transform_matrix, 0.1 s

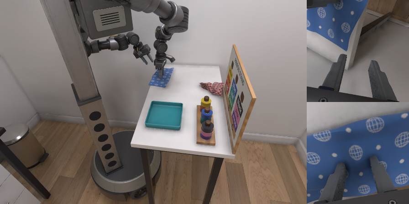R 387 64 793, 0 0 -100, -71 -70 0, 39. L 363 196 849, 46 -8 -88, -70 57 -42, 37. Base. Camera -145 -889 1451, 33 70 -63, 88 -47 -6
right matrix: 0.702 -0.712 0.000 0.387 -0.712 -0.702 0.000 0.064 0.000 0.000 -1.000 0.793; gripper: 0.039
left matrix: -0.540 -0.704 0.462 0.363 -0.816 0.572 -0.082 0.196 -0.206 -0.421 -0.883 0.849; gripper: 0.037
base: 0.000 0.000 0.000

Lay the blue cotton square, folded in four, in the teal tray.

right matrix: 0.702 -0.713 -0.002 0.387 -0.713 -0.702 -0.002 0.063 0.000 0.003 -1.000 0.791; gripper: 0.035
left matrix: -0.540 -0.704 0.461 0.364 -0.816 0.572 -0.082 0.196 -0.206 -0.421 -0.883 0.849
